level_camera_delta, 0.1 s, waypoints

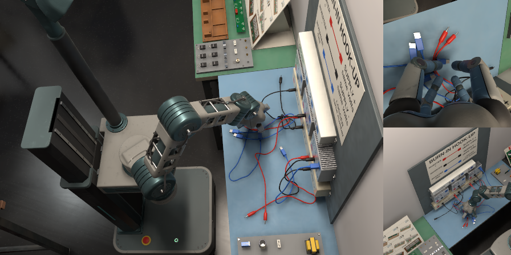R 33 1318 750, 11 93 34, 87 -25 41, 36, tips 0 -28 158, 27 0 157, 0 27 157, -27 0 157. Base. Camera 1377, -14 87 48, 99 16 0

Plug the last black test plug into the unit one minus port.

R500525520500511500501t500500500i501500501m500500500r500500500
